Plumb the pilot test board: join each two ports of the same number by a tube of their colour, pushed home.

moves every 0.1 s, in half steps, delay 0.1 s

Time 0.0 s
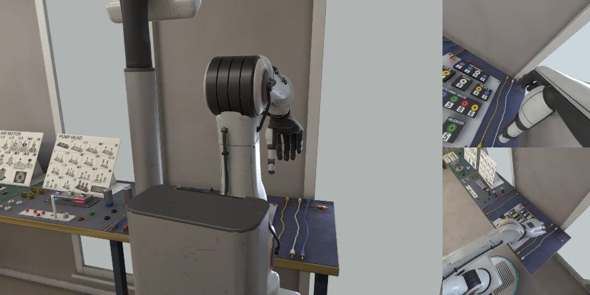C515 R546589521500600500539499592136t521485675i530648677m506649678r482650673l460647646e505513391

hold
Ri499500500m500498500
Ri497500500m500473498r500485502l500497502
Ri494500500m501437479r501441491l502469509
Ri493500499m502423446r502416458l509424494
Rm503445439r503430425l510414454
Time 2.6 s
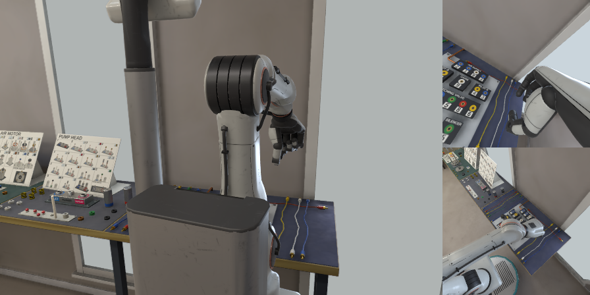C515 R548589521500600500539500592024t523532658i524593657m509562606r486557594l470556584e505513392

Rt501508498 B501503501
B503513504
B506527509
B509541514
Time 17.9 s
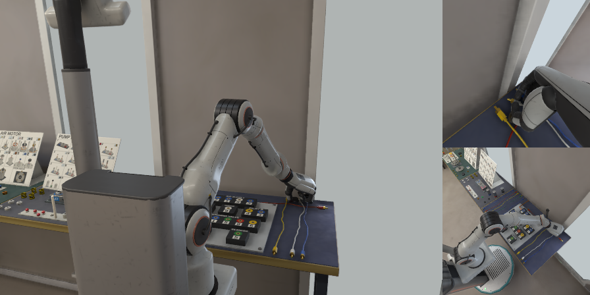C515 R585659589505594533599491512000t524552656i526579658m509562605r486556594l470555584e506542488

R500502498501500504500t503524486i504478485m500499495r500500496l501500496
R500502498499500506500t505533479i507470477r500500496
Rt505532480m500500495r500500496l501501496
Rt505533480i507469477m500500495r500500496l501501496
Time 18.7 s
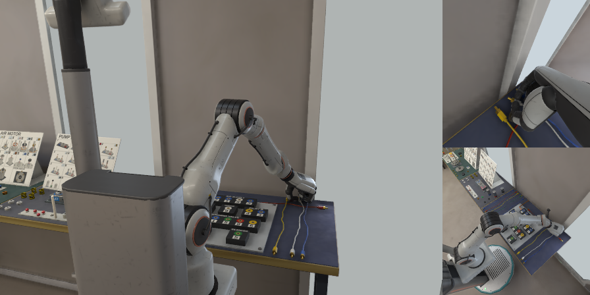C515 R585658590502594533599494512000t525553655i526579657m509562595r486557585l470557577e507542488

Rm500501496r500501497l500501497
hold
R497500495t504530481i506470479m500501497r500502498l500501498
R492486492498498500500t504526484i506474482m500502498r499502498l500501498
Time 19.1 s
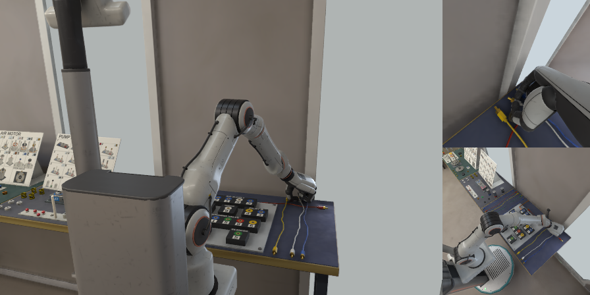C515 R585658590502594533599494512000t525553655i526579657m509563590r486558581l469558573e507542488

R485472487493494497500t503522487i505477485l500501499
R466464485483488490500t502519489i504480487m500501499r499502498l500501499
R449470485475482483500t502515492i504484490m500501498r500502498l500501498
R439480486473480482500t501512493i503486492l500501499
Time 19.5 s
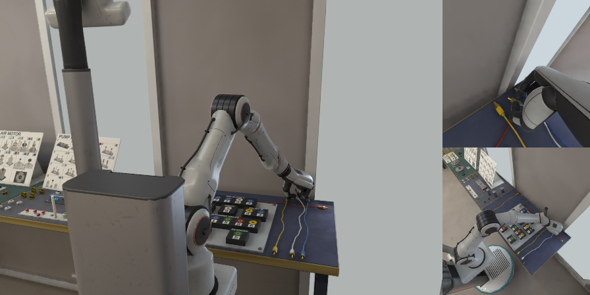C515 R580653587505597525598490519000t525553655i526579657m509564588r485560579l468560572e504539486

R439486486473480482500t501513493i500485491l501500500
R437486484471480480500t503515492i495485491m500499501
R435486485471480480500t505517491i501483489l501499501
R435480485471480480500i503483490
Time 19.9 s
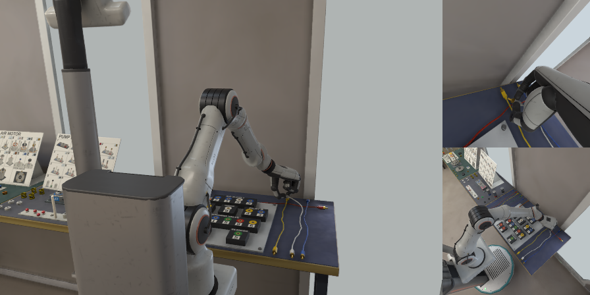C515 R568650583517598506591482536000t523553655i526579657m509564587r486561578l469560571e495534485

R436476482473480480500t504517492m500500501r500500501
R434474481473480480500t504516492
R435474478471480482500
R435474478471480482500
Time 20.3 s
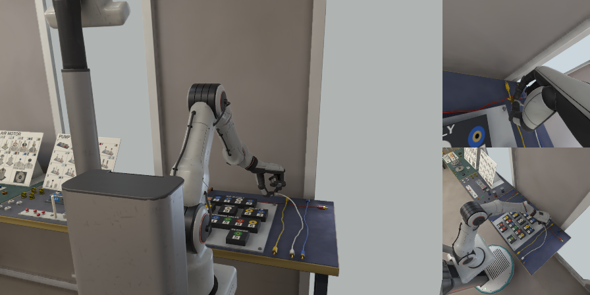C515 R555645578533594491582477553000t524553655i530578657m509564589r486561579l469559572e487530483

R435476478471480480500
R435484478471482480500
R434488481473480480500
R433494479473480480500
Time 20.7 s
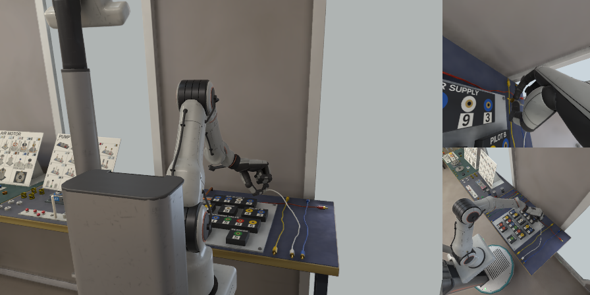C515 R541640573549585478569479569000t524553655i530578657m509564589r486561579l469559572e479527481

R437496478473482480500
R435496478471482480500
R433496479471480480500
R436492480473480480500
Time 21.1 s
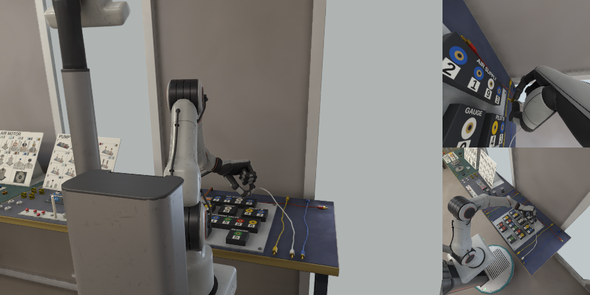C515 R528639569565570470555484582000t524553655i530578657m509564589r486561579l469559572e472527480

R435490478471482480500t505516492
R435488478471482482500
R437490478473482482500
R441494477473482480500
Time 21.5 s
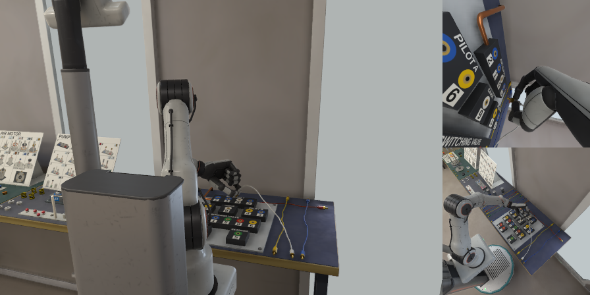C515 R514636565579553468540495592000t525552655i530578657m509564589r486561579l469559572e465527480

R448504479475484481500
R463520484482488486500
R483530488490492492500
R496520493i500484490
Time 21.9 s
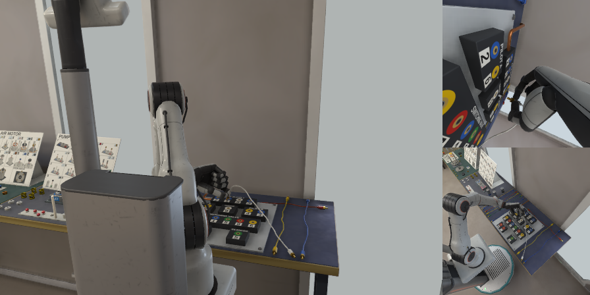C515 R505637561588538471529505596000t526552655i530578657m509564589r486561579l469559572e458529481

R501504496498500500500t503514493i499486491
Rt503513494i499487492
Rt503508496i499492495m500500499r499501499
Rt501508496i501494496
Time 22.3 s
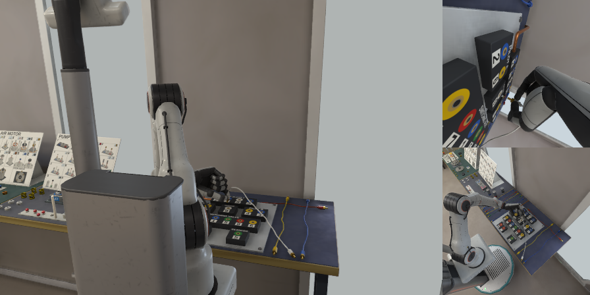C515 R505639561589536471528507596000t527552655i526578657m509564589r486561579l469559572e457530483

hold
Rm500500501
hold
hold
R503500497
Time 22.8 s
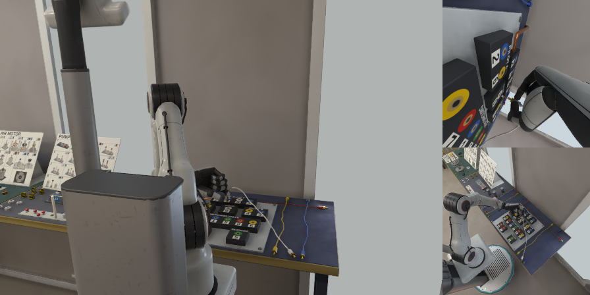C515 R505639561588537471529507596000t527552655i526578656m509564589r485562579l469559572e458530482

hold
hold
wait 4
R504514501494500499500
R507528503487498497500
